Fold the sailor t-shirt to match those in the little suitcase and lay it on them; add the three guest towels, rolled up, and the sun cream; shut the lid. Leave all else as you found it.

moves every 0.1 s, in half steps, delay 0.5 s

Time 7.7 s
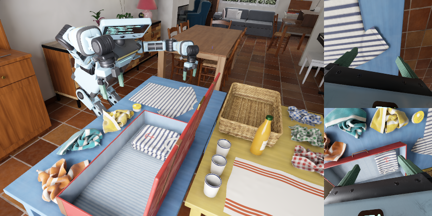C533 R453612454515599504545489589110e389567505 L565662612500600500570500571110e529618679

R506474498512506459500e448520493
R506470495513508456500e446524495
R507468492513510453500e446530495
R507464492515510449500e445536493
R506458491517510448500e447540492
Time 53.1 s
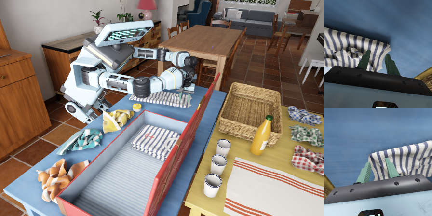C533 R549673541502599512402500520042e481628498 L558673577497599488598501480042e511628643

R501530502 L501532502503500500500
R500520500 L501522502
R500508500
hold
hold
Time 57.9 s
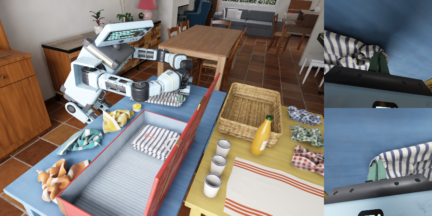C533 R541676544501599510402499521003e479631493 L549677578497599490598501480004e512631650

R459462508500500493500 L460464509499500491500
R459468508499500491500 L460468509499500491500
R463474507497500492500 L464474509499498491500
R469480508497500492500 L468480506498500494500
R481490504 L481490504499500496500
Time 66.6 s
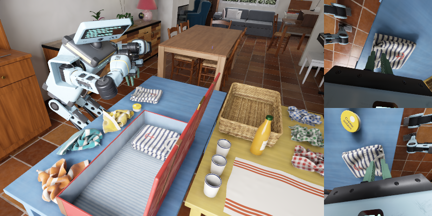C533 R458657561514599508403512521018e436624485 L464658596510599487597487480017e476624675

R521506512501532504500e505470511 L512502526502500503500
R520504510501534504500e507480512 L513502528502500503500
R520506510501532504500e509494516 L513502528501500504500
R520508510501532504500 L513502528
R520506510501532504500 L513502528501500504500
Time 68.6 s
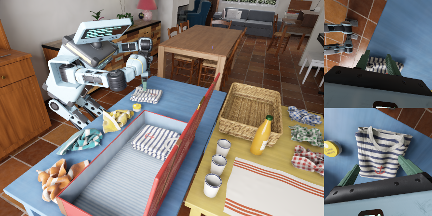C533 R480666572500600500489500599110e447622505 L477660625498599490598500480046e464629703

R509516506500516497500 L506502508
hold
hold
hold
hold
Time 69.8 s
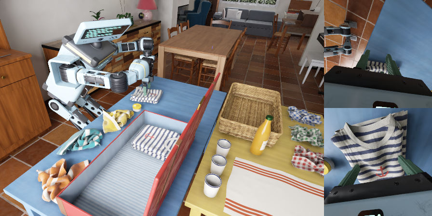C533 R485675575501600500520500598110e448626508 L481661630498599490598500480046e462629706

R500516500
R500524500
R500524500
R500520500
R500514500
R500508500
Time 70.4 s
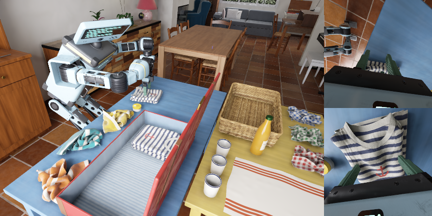C533 R485676575501600500520500598110e448627508 L481661630498599490598500480046e462629706

R500504500
R500504500
R500504500
R500504500
hold
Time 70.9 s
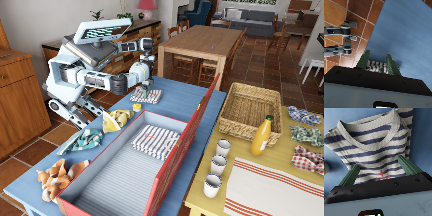C533 R485681575500600500520500598110e448630508 L481661630498599490598500480046e462629706

hold
R501502502
hold
hold
R500502500
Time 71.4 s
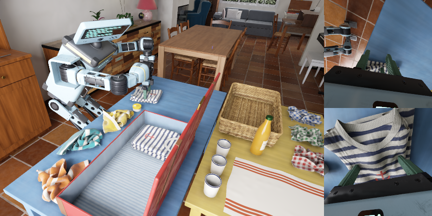C533 R485682575501600500520500598110e448630508 L481661630498599490598500480046e462629706

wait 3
R500502500
R500504500501500502500
R500504500501494502500
R500502500500488500500
R498502501500480500500
R500504500500474500500
R501504502500468500500
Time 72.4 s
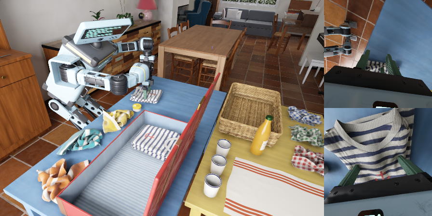C533 R485682575501600500520500598110e448630508 L481661630498599490598500480046e462629706

R501502502502464499500
R500502500503460500500
R500504500501456502500
R500504500500454500500
R500504500500452500500
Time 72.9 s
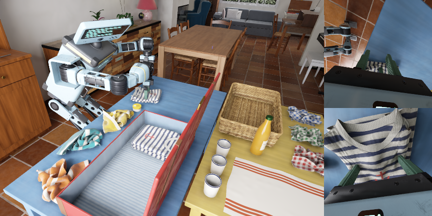C533 R485683575500600500507500600110e448631508 L481661630498599490598500480046e462629706

R500504500501452502500
R500504500501454502500 L502500499
R500504500502456499500
R500504500502458499500
R500504500501466502500
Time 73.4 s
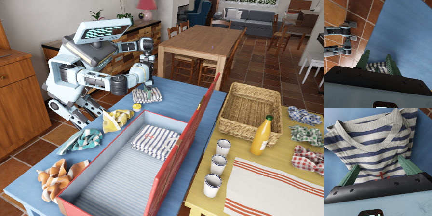C533 R485683575500600500470500595110e448631508 L481661630498599490598500480046e462629706

R500504500501474502500
R498504501501484502500
hold
hold
hold
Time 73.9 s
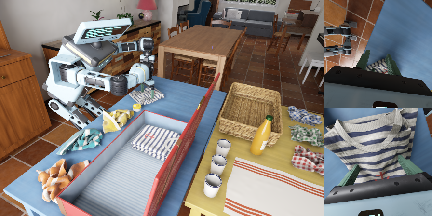C533 R485683575501600500434500575110e448631508 L481661630498599490598500480046e462629706

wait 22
R500504500501494502500
R500504500501484502500
R500504500501474502500
R500506500500464500500
R498504501500456500500
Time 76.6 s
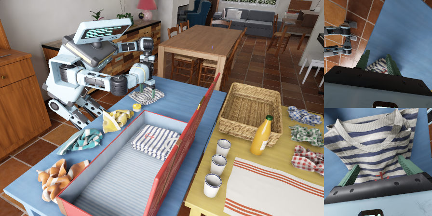C533 R485683575500600500426500567110e448631508 L481661630498599490598500480046e462629706

R498504501501448502500
R500504500501442502500
R500504500501440502500
R500504500501440502500
R500504500501438502500
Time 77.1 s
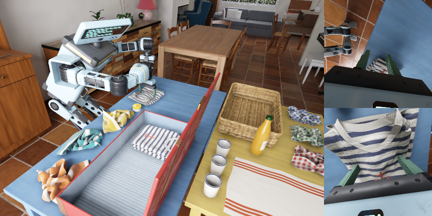C533 R485683575501600500411501546110e448632508 L481661630498599490598500480046e462629706

R500504500500438503500
R498504501500438503500
R498504501500440500500
R498504501500444500500
R497504500500450503500
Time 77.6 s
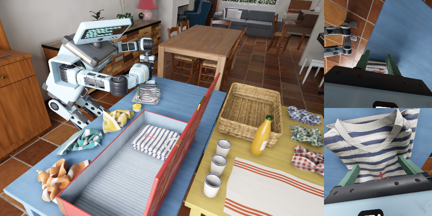C533 R485683575501600501400501493110e448632508 L481661630498599490598500480046e462629706

R494504502500456503500
R489504505501460502500
R485504506500462500500
R481504509498462501500
R478504511498464501500
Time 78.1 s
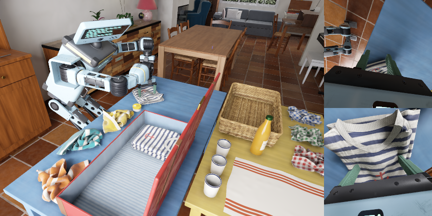C533 R485683575500600501417500444110e448632508 L481661630498599490598500480046e462629706

R475504510500468503500
R473504510500472503500
R471504511498478501500
R471504514498484501500
R471504514498490501500
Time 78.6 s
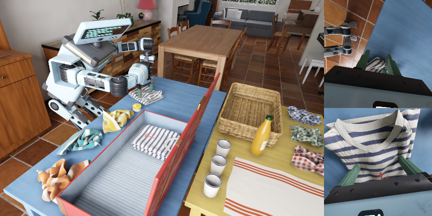C533 R481683577500600501439501421110e447633508 L481661630498599490598500480046e462629706

R472504513
R475504510
R480504510
R483504507
R488504507
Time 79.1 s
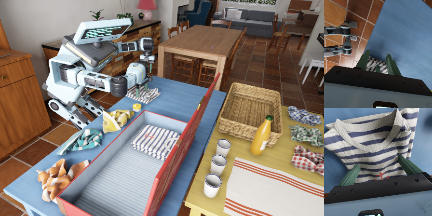C533 R475683580500600501455501410110e448633508 L481661630498599490598500480046e462629706

R491504504
hold
hold
hold
hold
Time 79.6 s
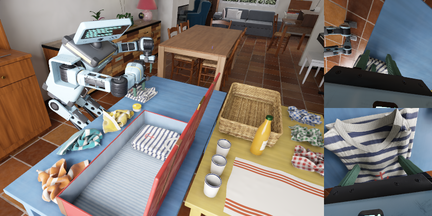C533 R470683582500600501456501410110e448634509 L481661630498599490598500480046e462629706

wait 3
R497478500498502501500 L500500500500500500520
R500450500498506501500
R500438500500508500500
R500442500502512499500 L499500498
R499462491504520495500 L498502487498500494500
R500484483507526490500 L496504474497500485500
R500496480509530486500 L494504468497498482500e507492490
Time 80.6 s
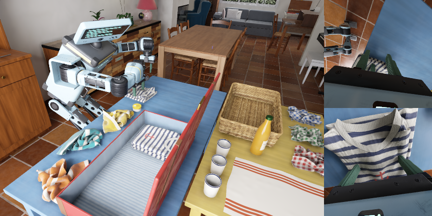C533 R469679583500600500455500411110e448631509 L481661630498599490598500480057e462629706

R500498480511532485500 L495504466495498484500e510494483
R499496478511532485500e483498460 L495504466495500484500
R499496478511532485500 L495504469495500484500
R501496477508532484500 L495502469495500484500
R501496477508532484500 L494502468495498484500
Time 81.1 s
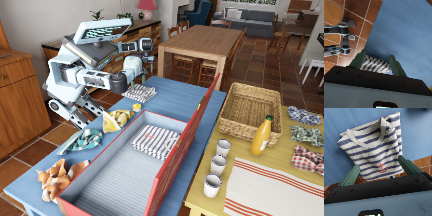C533 R469669581504600503442505418110e447627506 L481661627503599489598495480066e463629705

R499496478509530486500 L494504468497498482500
R499496478511530485500 L495504466497500482500
R501496477511532485500 L496502468495500484500
R501494477509532486500 L495502469495500484500
R499494478508530484500 L495504469495498484500
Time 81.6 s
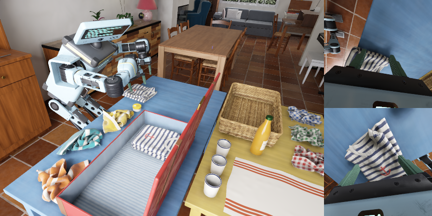C533 R469668575521597509423522441110e443628496 L479662618519597485596478481066e466629700

R500496476508532484500 L494504468495498484500
R500496476509532486500 L494502468495500484500
R500496476511530485500 L494502468497500482500
R500494476510530483500 L495502469497498482500
R497494475509532486500 L495502469495498484500
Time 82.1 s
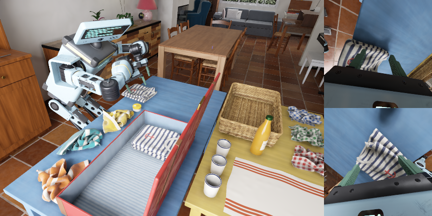C533 R469667568540591509413540471110e438629488 L478663608536591482591461483066e470630691

R498494474509532486500e494500492 L494502468495500484500e510496463
R501496477509528486500 L493502470497500485500
R499496486506518491500 L496500481497500490500
hold
hold
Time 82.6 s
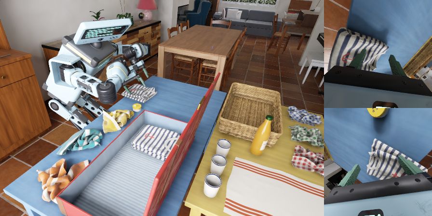C533 R468665562555584503416555502110e435632484 L476664599551584480583446486066e474631681

hold
hold
B498503497
B494509491
B488516485
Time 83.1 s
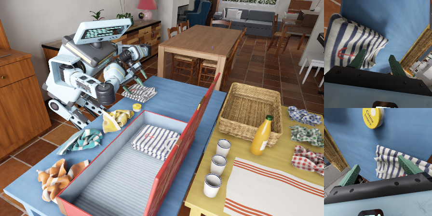C533 R468664558562579498423561519110e434632483 L476664594558578478578438488066e475630676

B484522480
B480527475
B478531471
B476534469
B475535468
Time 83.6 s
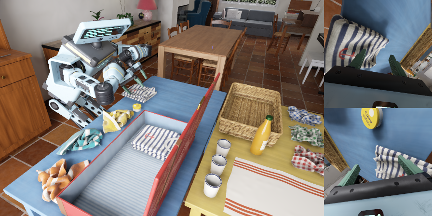C533 R466664559561579496423561521110e430632485 L474664595558578477578439485066e475630677

B475535468
B477533469
B478531471
B481527475
B484522479
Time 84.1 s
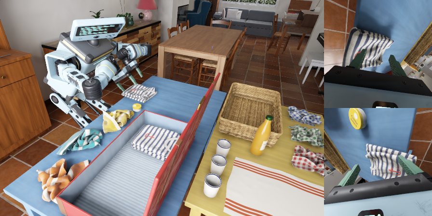C533 R452664567561579490426561529110e409632498 L464664603555578470575439477066e475630683

B489516485
R500502497 B493510490
hold
hold
hold
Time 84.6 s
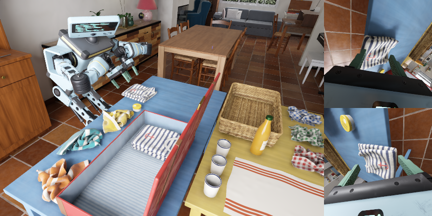C533 R442664576559579484429561536110e393632509 L457664610552578465573438470066e476630688

hold
hold
R495518506498500497463 L494520502498500497506
R490536510497500492500 L487540502495500494500
R487544512496502491500 L485548503497498492500
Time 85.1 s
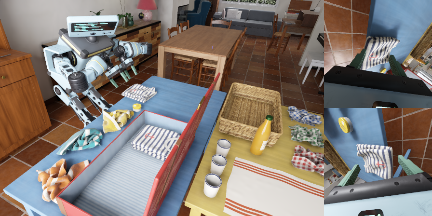C533 R439664577559579482430561538110e388632514 L456664611551578464572439468066e476630690

R488542511496502491500 L487546502497498492500
R495540506496500491500 L493542500495500494500
R502534503497500492500 L500534497495500494500
R505532504498500494500 L503530498497500492500
R506530501498500494500 L505528496498500494500
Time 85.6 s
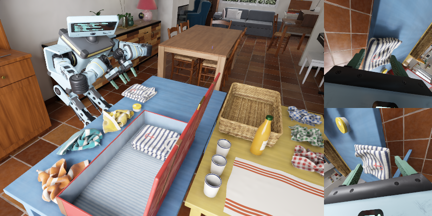C533 R438669579562576481432564537086e388635514 L454670612553576463570436470072e476634689

R514522495496500495500 L512522493496500495500
R522510489496500495500 L520512490498500497500
R523506488e496494495 L522506489498498497500e501494504
R523506488499500496500e495496496 L523506488499498496500
R525506487e496496498 L523506488498500494500
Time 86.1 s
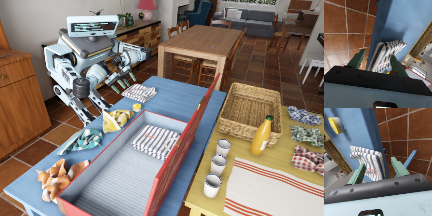C533 R438679581567571478437570535073e389642517 L453680612559571461566430472072e475641688

R522506489498500497500 L520506490
R514502492 L511504495499500498500
L503502498
hold
L500500500
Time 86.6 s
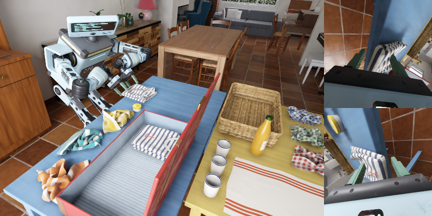C533 R444683577570567476441573533073e388643516 L459683608562567460562426474072e475642689

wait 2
R500500500500500500494 L500500500500500500494
hold
R500500500500500500494 L500500500500500500494
R500500500500500500494 L500500500500500500494
L500500500500500500494
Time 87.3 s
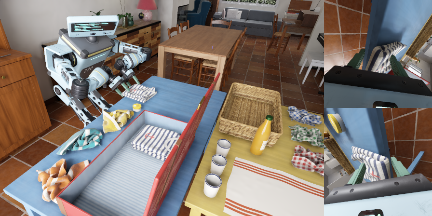C533 R446683576571567476441574533073e388643516 L461684608563566459562426475072e475642690

R500500500500500500494 L500500500500500500494
L500500500500500500494
R500500500500500500494 L500500500500500500494
L500500500500500500494
R500500500500500500494 L500500500500500500494
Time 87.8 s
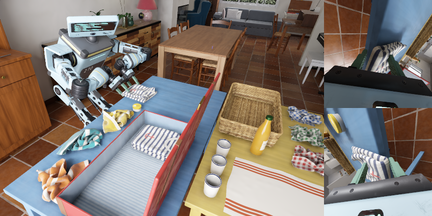C533 R446683576571567476441574533061e388643516 L461684608563566459562426475058e475642690

L500500500500500500494
R500500500500500500494 L500500500500500500494
L500500500500500500494
R500500500500500500494 L500500500500500500494
L500500500500500500494
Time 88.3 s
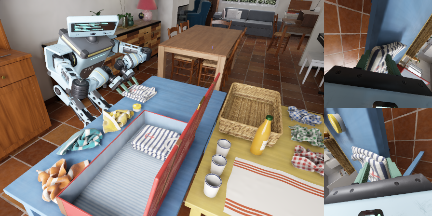C533 R446683576571567476441574533043e388643516 L461684608563566459562426475042e475642690

R500500500500500500494 L500500500500500500494
L500500500500500500494
R500500500500500500494 L500500500500500500494
L500500500500500500494
R500500500500500500494 L500500500500500500494
